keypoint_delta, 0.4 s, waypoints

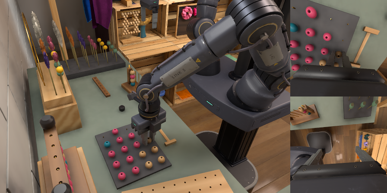R 20 360 1105, -1 100 0, -44 0 90, 110. L 16 588 532, 0 100 0, 81 0 59, 21. Base. Camera 612, 0 60 80, 100 -1 0

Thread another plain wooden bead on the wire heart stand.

R500500500 L498456517493501495505501504 B500500500
